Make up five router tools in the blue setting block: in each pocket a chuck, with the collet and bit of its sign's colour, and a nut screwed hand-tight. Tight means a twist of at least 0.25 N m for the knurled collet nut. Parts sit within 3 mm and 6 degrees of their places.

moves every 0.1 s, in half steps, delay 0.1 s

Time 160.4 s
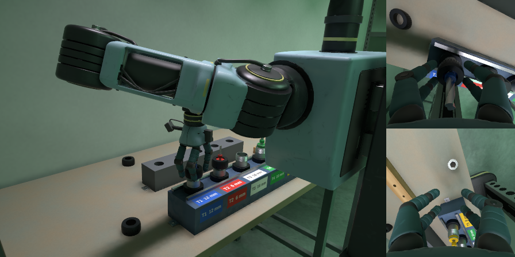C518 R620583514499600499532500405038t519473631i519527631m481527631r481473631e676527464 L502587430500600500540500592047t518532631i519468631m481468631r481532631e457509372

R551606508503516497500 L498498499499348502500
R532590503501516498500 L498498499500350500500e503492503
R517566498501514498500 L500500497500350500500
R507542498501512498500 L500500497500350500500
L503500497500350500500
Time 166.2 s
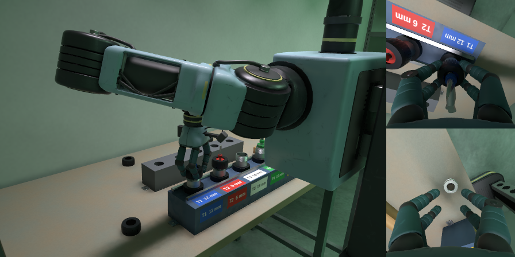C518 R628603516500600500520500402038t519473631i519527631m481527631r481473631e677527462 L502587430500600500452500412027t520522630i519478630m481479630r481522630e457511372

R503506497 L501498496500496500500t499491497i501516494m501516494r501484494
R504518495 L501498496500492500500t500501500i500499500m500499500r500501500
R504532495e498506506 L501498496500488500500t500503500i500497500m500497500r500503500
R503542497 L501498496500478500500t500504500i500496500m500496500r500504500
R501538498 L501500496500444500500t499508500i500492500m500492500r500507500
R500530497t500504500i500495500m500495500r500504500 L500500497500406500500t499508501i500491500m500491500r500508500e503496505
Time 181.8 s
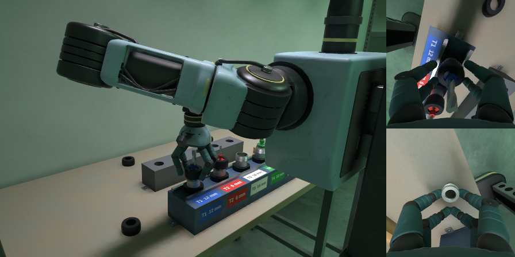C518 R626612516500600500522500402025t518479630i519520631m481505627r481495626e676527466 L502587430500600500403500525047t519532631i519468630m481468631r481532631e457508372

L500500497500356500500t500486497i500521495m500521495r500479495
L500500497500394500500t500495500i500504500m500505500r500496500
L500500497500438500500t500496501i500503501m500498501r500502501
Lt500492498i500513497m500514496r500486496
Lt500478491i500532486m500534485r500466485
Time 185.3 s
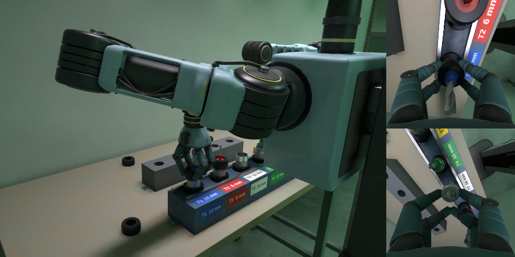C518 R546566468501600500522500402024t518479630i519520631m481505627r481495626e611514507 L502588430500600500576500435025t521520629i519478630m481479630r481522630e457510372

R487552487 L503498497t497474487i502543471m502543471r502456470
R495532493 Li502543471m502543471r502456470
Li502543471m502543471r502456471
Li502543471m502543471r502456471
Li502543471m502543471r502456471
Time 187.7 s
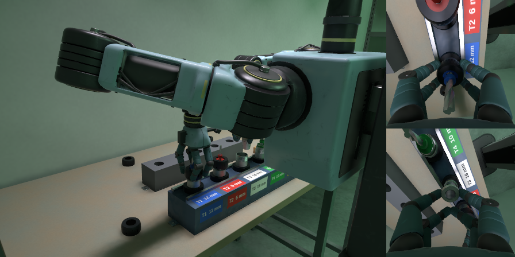C518 R539575464500600500525500403024t518479630i519520631m481505627r481495626e603517507 L502587429500600500555500416034t521524630i519474630m481474631r481525630e457510372

R488512493 L501498498500414500500t498509501i500493500m500492500
R497508497502496501500 L501498498500392500500t498504501i500497500m500496500r500503500e502496501
L501492498500402500500i500499501m500499501r500501501
L501482498500434500500
L503464500m500501500
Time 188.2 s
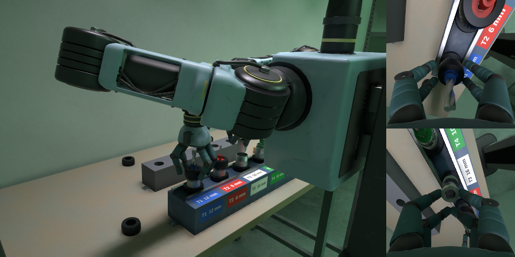C518 R537577463500600500528500404024t518479630i519520631m481505627r481495626e599518506 L502586429500600500592500460048t519532631i519468631m481467631r481532631e457509372

L501444498
L501422498500492500500
L500402497500482500500
L494384495500472500500t500498500i500504499m500504500r500496499e510456469
L485372490500464500500t500494499i500511498m500510498r500490498e512452460
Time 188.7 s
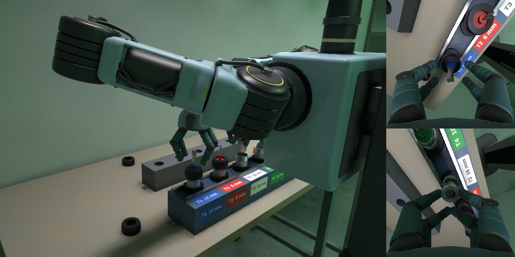C518 R537577463500600500528500404024t518479630i519520631m481505627r481495626e599518506 L502574429500600500595500469048t519532631i519468631m481468631r481532631e458505369

L461388478500462500500t500497500i500505499m500504500r500496499
L427422463500460500500t500501500i500498500m500498500r500502500
L397466449498460499500t500503501m500495501r500505501
L379500439497460500500i500495501
L377530438497460500500
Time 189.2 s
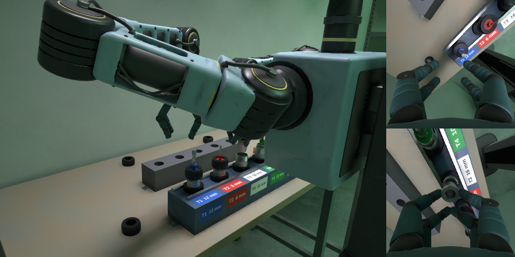C518 R537577463500600500528500404024t518479630i519520631m481505627r481495626e599518506 L488558423501600501600499497045t519531631i519470631m481470631r481530631e458504352

L383556440499460502500
L395582448499460502500
L410602455499460502500
L428620462497458503500e507544459
L444632470497458503500e503538477
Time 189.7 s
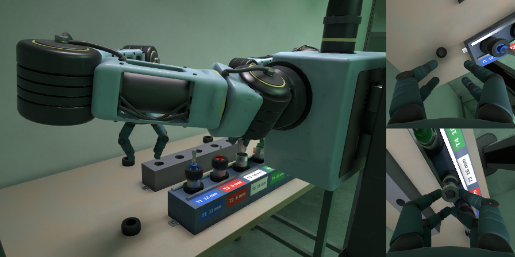C518 R537576463500600500528500404024t518479630i519520631m481505627r481495626e599518506 L469570414501600501598499521046t519531631i519469631m481469631r481531631e459513339

L459638477499460502500e500528490
L473640483500460503500
L483632486500460503500
L490616490500460503500
L495594493500460503500
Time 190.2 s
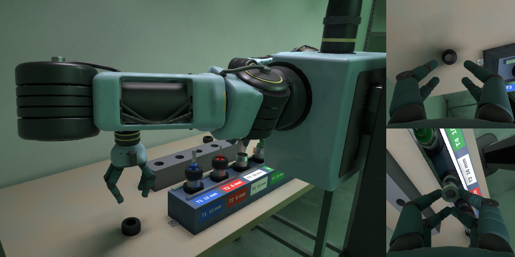C518 R537576463500600500528500404024t518479630i519520631m481505627r481495626e599518506 L462596411501600500588500547046t519531631i519469631m481469631r481531631e459519337

L498568496502460501500e493522515
L501542498502466501500e495520509
hold
L503508500
hold
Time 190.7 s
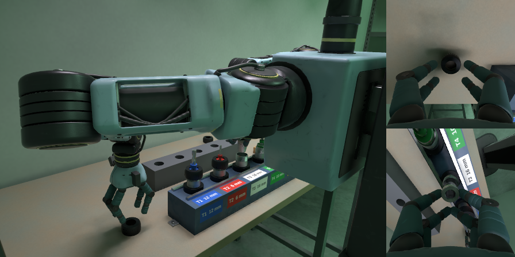C518 R537577463500600500528500404024t518479630i519520631m481505627r481495626e599518506 L461607410500600500576500565046t519531631i519469631m481469631r481531631e458523339

hold
hold
hold
hold
R503500500
R504500501t500518494i500470485
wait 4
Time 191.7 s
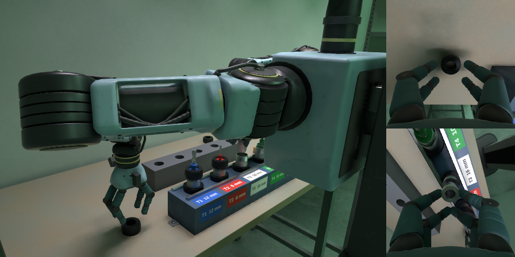C518 R537577463500600500528500404024t518479630i519520631m481505627r481495626e600518507 L461607410500600500575500566046t519531631i519469631m481469631r481531631e458523339

R504506498 L503510500
R504516498 L503524500
R504530498 L504542498
R503540500 L503550500t500494500i500506500m500506500r500494500
R503542500 L501546498t500496499i500506499m500505499r500495499
R503536500 L501536498t500485496i500522494m500522494r500478494
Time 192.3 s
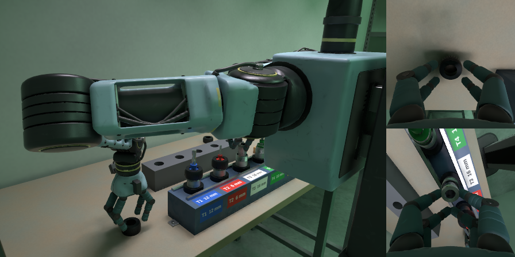C518 R537581463500600500528500404024t518479630i519520631m481505627r481495626e600520507 L461613410500600500575500566042t519529631i519471631m481471631r481529631e458524341

R503526497 Lt500495500i500505500m500505500r500495500
R501518498 L503510500500502500500t500500501i500498501m500498501r500502501
Lt500490498i500518495m500518495r500481495
Lt500476490i500538481m500537482r500463482
L501500498t500475489i500540479m500539480r500461480
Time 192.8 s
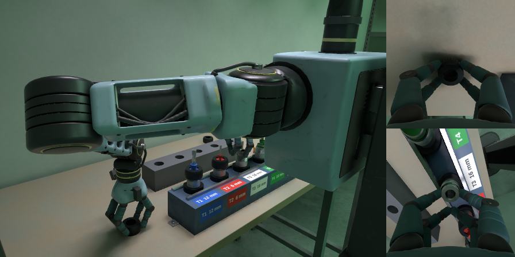C518 R537586463500600500528500404024t518479630i519520631m481505627r481495626e599522507 L461617410500600500576500565031t519523631i519476631m481477631r481524631e457526343

Lt500475489i500539478m500538479r500461479
Lt499475488i500541476m500539477r500460477
hold
Rt500514495i500477490m500489494r500511494 L501496498t499475489
Rt500505498i500492497m500496498r500504498 L503478500
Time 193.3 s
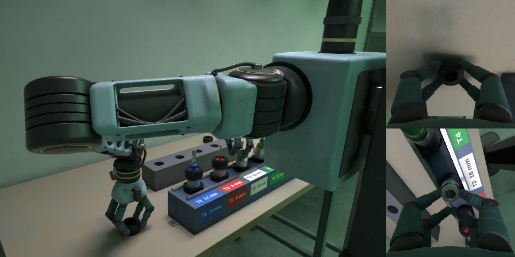C518 R537586463500600500528500404024t518479630i519520631m481505627r481495626e599522507 L461617410500600500576500565029t520522630i519477630m481478630r481523630e457526343

R503498500t500499500i500501500m500501500r500499500 L503456500500498500500
Rt500497500i500503500m500503500r500497500 L504426501500486500500
R503496500t500495500i500505500m500505500r500495500 L506402502500474500500
R503496500t500494500i500506500m500514502r500487502 L513378506500462500500t499473487i500543473m500541474r500458474
R503494500m500515503r500485503 L521364509500458500500t499471486i500546470m500544471r500455471
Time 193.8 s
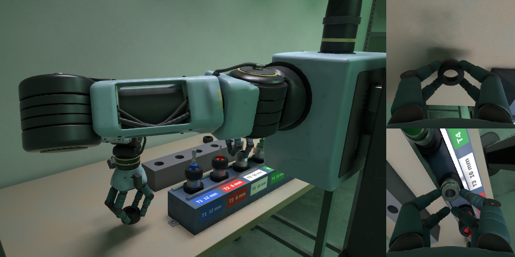C518 R537586463500600500528500404035t518474631i519525631m481511627r481489627e599522507 L462604411500600500569500573028t520522630i519477630m481478630r481523630e459523338

R503490500t500500501i500501500m500513503r500487503 L533358517500456500500e504462495
R503484500m500509502r500491502 L545358524499456502500e497460513
R503472500m500505502r500495502 L561366532497454500500e492452532
R503462503t500505500i500496500m500499501r500501501 L576376539497454500500
R502456525500494500500i500496500 L593392548498454499500
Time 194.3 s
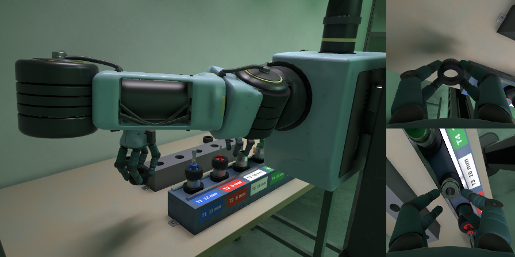C518 R537582463500600500528500404035t518475631i519526631m481525631r481476631e599521507 L470578415500600500544500590028t520522630i519477630m481479630r481523630e459516340

R505456553500490500500i500496500 L606406556500454500500
R509466593500484500500t500505499i500493499m500493499r500506499e555486506 L619426564500454500500
R515476621500482500500t500501499i500498500m500499500r500501500e566488505 L628444568500454500500
R522488640500482500500t501500500 L632462572498454499500
R530494646500482500500r500498501 L635476572500454497500
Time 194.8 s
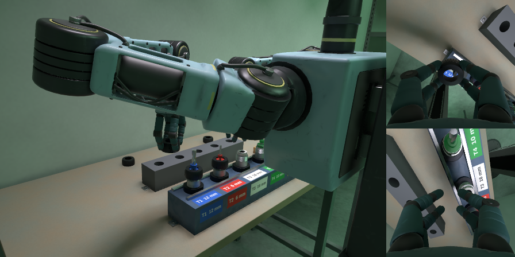C518 R538576477500600500536500407024t518480631i519520630m481520630r481480630e606518507 L489564426499600500518500598028t520522630i519477630m481479630r481523630e457507354

R537498647500482500500 L635488572501454498500e532450640
R547502645502482501500 L632496569501454498500e542458638
R555506641502482501500 L620504562501454498500e548464625
R565508639503482500500 L602508552501454498500e547474603
R573512632503482500500 L575514538501454498500
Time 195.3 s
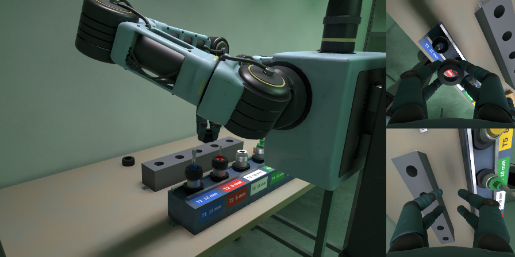C518 R545576505500600499547499411026t519478631i519521631m481521631r481478631e621519507 L513562440499600499488501599028t520522630i519477630m481479630r481523630e463497381

R579516627503482500500 L548514524501458498500
R586522619503482500500 L527512512501468498500
R588528611503482500500
R580536592503482500500
R568544571503482500500
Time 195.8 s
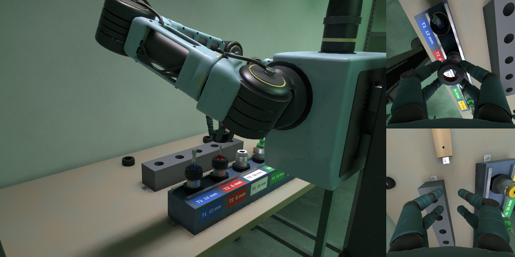C518 R562581531499600499558500419026t519478631i519521631m481521631r481478631e634522504 L521565444500600499465501594028t520522630i519477630m481479630r481523630e468495391

R546542545503482500500
R527536524501484498500
R512522510501488498500 Li501546469m501544470r501455470
Lt498472486i501546469m501544470r501455470
R501504498 Li501546469m501543470r501455470
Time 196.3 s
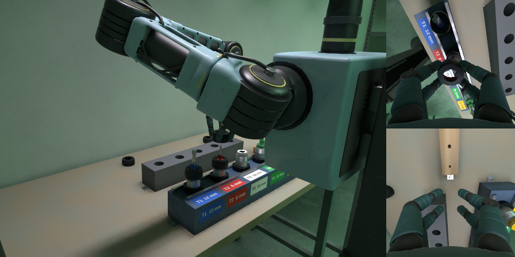C518 R568587537500600499565500424026t519478631i519521631m481521631r481478631e637524503 L521565444500600499465501594028t520522630i519477630m481479630r481523630e468495391

Li501546470m501543471r501455471
Li501545470m501544471r501455471
Li501545470m501544471r501455471
Li501545469m501544470r501455470
Li501545469m501544470r501455470
R498498496 Li501545470m501544471r501455471
R497496495 L498498496i501545470m501544471r501455471
Li501545470m501544471r501455471
Li501545470m501544471r501455471
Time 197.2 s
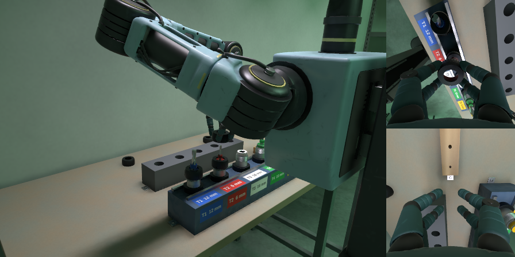C518 R568588537500600500566500425026t519478631i519521631m481521631r481478631e637524504 L521565444500600499465501594028t519522630i519478630m481479630r481523630e468495391

Li501545470m501544471r501455471
Li501545470m501544471r501455471
Li501545470m501544471r501455471
Li501545470m501544471r501455471
Li501545470m501544471r501455471 B500497500
Li501545470m501544471r501455471 B500490500
Lt499472487i501545470m501544471r501455471 B500478500
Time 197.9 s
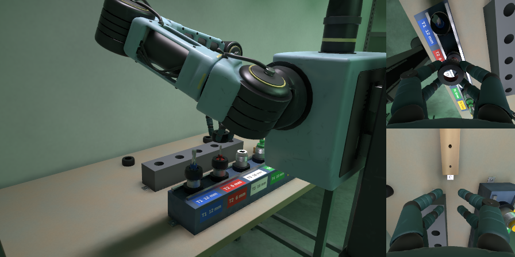C518 R568587537500600500566500425026t519478631i519521631m481521631r481478631e637524504 L521565444500600499465500594028t519522630i519478630m481479630r481523630e468495391

Li501545470m501544471r501455471 B500466500
Li501545469m501544470r501455470 B500455500
Li501545469m501544470r501455470 B500447501
Li501545470m501544470r501455470 B500442501
Li501545470m501544471r501455471 B499440501
